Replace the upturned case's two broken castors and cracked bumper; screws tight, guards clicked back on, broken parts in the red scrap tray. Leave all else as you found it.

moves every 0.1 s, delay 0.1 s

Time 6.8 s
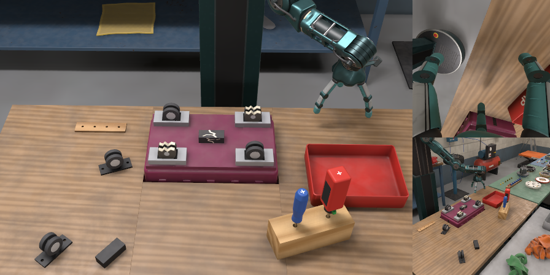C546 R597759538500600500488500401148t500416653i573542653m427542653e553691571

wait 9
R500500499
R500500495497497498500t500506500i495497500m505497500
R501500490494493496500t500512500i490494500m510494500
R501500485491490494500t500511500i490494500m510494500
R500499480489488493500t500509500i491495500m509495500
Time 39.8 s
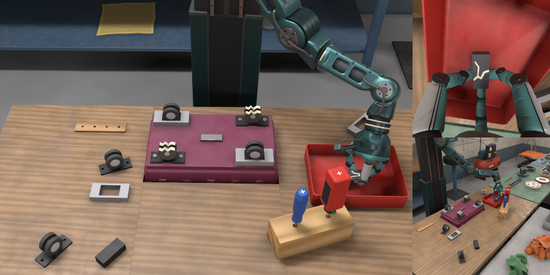C546 R600767475498600500528500596029t500476651i519511651m480512651e556691531

hold
hold
hold
hold
Rt500517492i479487487m521489489
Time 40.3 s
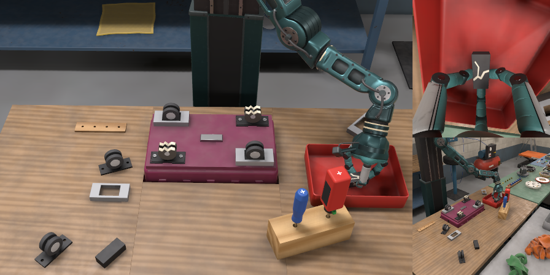C546 R600769475499600500528500596029t500476651i519511651m480512651e556690530

Rt500502499i498499499m502499499
Rt500499500i501500500m499500500
Rt500499500i501500500m499501500
R500501500t500499500i501500500m499501500
R500499500t500498500i501501500m498501500
R500487499t500491500i509505500m493504500
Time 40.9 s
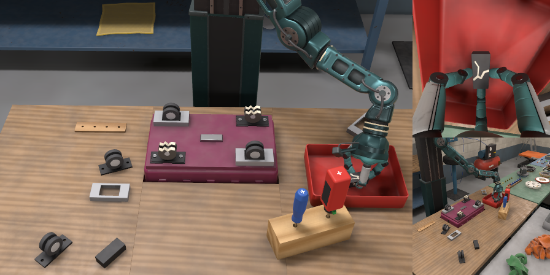C546 R600769475498600500528500596035t500473652i522513652m478513652e556690530

R498476499500501499500t500485500i515508500m488507501
R492471496497504495500t500482501i517510501m485509501
R485474492495506491500i513507500m487508500
R479476489493508488500t500493500m491505500
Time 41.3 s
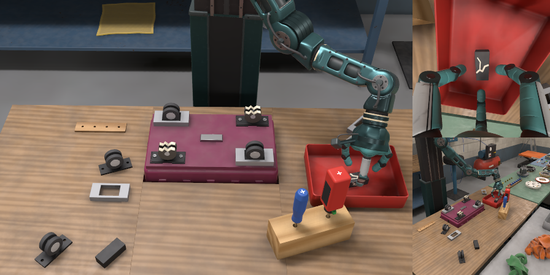C546 R598760474503600497531501595068t500456652i537521653m465520653e552695533

R477476488492510486500
R477476487492511486500t500499500
R478476487492510485500
R478477487492510485500
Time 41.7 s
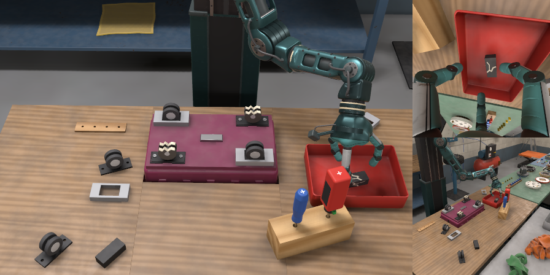C546 R589749468522596485545504589079t500452652i541524652m459524652e539704538

R477477488492510486500
R477477487492510486500
R478478488492510486500
R480480489493509487500
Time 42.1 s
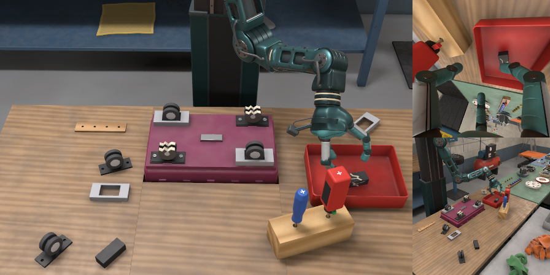C546 R580739462539587469558503581079t500452653i542524652m458524652e529709543

R484483491494508489500
R488488493496506492500
R492491495497504495500
R496496497
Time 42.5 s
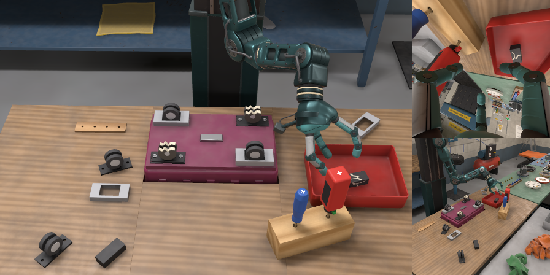C546 R574732458547578458567500575079t500452653i542524652m458524652e524711546

hold
R500500500500500500500
hold
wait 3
R500511498
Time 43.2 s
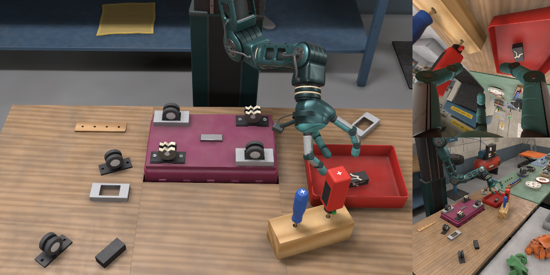C546 R573731458548577457567500574079t500452653i542524652m458524652e523712546

R501522496499500500500
R501531494
R501534493
R502526491
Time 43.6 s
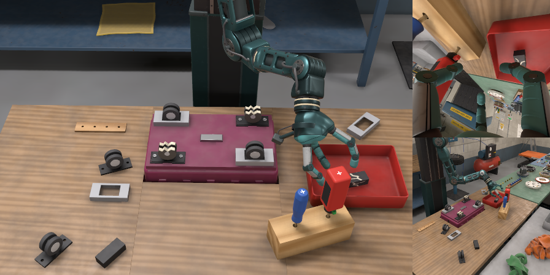C546 R574741456548577457567500574079t500452653i542524652m458524652e522712547

R503513489
R503503488
R503500490
Rt500498500
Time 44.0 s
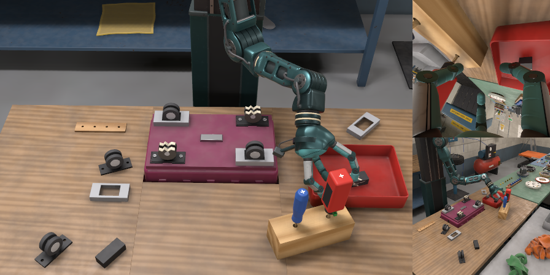C546 R575747452547577457567500574078t500453652i542524652m458524652e523711545

R501500497
R500500499
hold
Rt500498500
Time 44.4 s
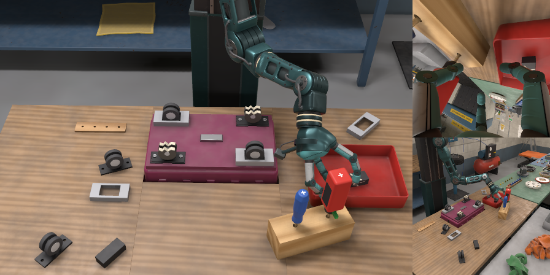C546 R575746451547577457567500574079t500453652i542524652m458524652e524711544

R499499501t500495500i502501500m498501500
R495496507501499501500
R488491511502498503500t500495500
R478478508504494507500t500499500
R470466503506491511500t500501500
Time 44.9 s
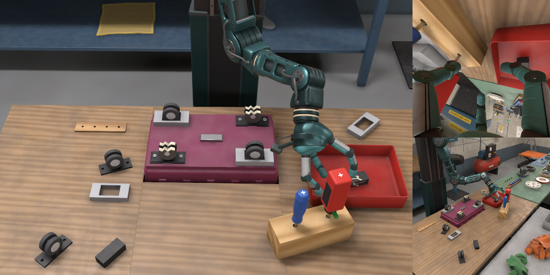C546 R572744454546579459566501575084t500448652i543525652m457525652e523712545

R467459500507489514500
R469460499507489514500
R474463497507488514500t500501500
R481467493508488514500
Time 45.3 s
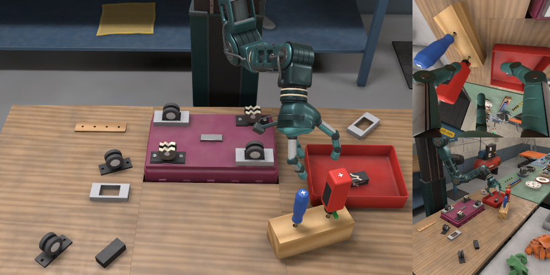C546 R558727454535590473553505585084t500449652i543525652m457525652e523709538

R492471487508489514500
R504475481507489514500
R518481474507489514500
R528487470507490514500
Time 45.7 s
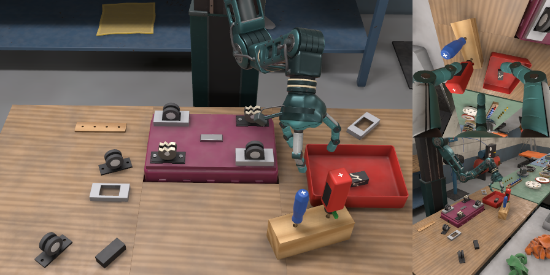C546 R556716448519597488537504593084t500449652i543525652m457525652e528700523

R531491471506491512500
R527493474504492510500
R520495481503494507500
R513496488502496504500
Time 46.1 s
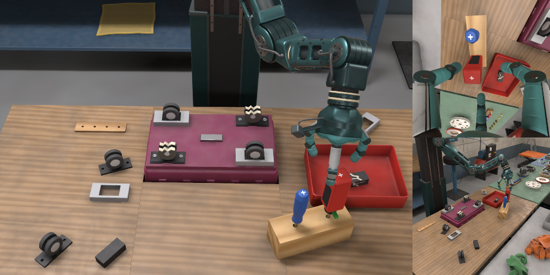C546 R567712437503600499524501597084t500449652i543525652m457525652e540684509

R507498494500498502500
hold
hold
hold
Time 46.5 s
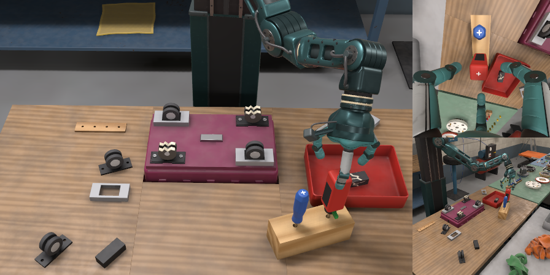C546 R570712435500600500521500598084t500449652i543525652m457525652e543677506

hold
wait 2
R502512499500502500500t500503500i497498500m503498500
R503524498501504500500t500505500i496498500m504498500
R503535499t500505500i496498500m504498500
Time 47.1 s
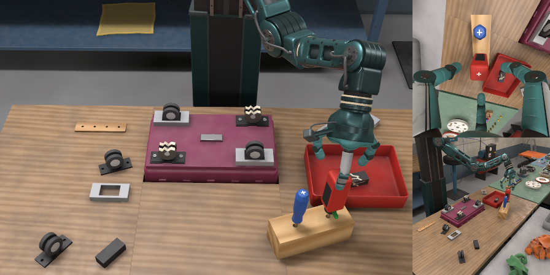C546 R570713435500600499522501597083t500450652i543525652m457525652e543678506

R501540500t500505500i496498500m504498500
R500543501t500505500i496498500m504498500
R500540500t500505500i496498500m504498500
R500532500t500505500i496498500m504498500
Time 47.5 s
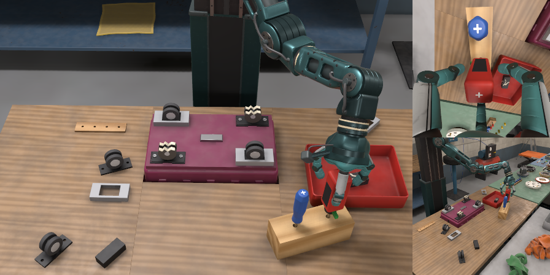C546 R571730434500600501525499597071t500457652i538522652m462522652e543681508

R500522500t500505500i496498500m504498500
R500511500t500505500i496498500m504498500
Rt500505500i496498500m504497500
Rt500505500i496498500m504497500
